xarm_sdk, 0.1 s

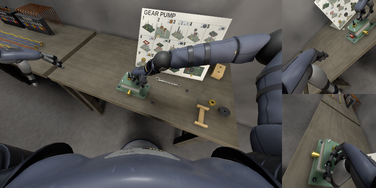R 457 26 957, -7 3 -100, 58 81 -2, 6, tips 18 31 107, 19 61 108, 6 44 65, -10 41 58, -22 41 52. L 400 399 1093, 0 0 -100, -87 50 0, 96, tips 15 12 123, 21 -106 124, 4 -106 125, -13 -107 122, -28 -104 102. Base. Head 1 58. Camera 119 2 1405, 52 1 -85, 2 -100 0
right.set_servo_cartesian([457.0, 26.0, 956.9, -179.0, -4.1, 144.5])
right.set_gripper_position(55)
right.move_thumb(17.9, 31.4, 106.7)
right.move_index(18.6, 61.0, 107.7)
right.move_middle(6.2, 44.3, 64.7)
right.move_ring(-9.6, 41.5, 57.8)
right.move_little(-21.7, 40.8, 52.3)
left.set_servo_cartesian([400.3, 399.1, 1092.9, -179.8, -0.1, -119.8])
left.set_gripper_position(850)
left.move_thumb(15.1, 12.0, 123.1)
left.move_index(21.1, -105.7, 124.2)
left.move_middle(4.0, -106.2, 125.3)
left.move_ring(-12.5, -106.9, 121.5)
left.move_little(-28.1, -104.4, 102.2)
base.move(0.0, 0.0, 0.0)
head.move(1.3, 58.4)

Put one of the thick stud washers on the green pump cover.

right.set_servo_cartesian([457.1, 26.3, 953.6, -179.0, -4.1, 144.5])
right.set_gripper_position(0)
right.move_thumb(18.1, 34.0, 105.0)
right.move_index(19.1, 57.1, 106.0)
right.move_ring(-9.8, 40.9, 58.4)
right.move_little(-21.3, 40.8, 52.6)
left.set_servo_cartesian([400.3, 399.3, 1092.9, -179.8, -0.1, -119.8])
base.move(0.1, 0.0, 0.0)
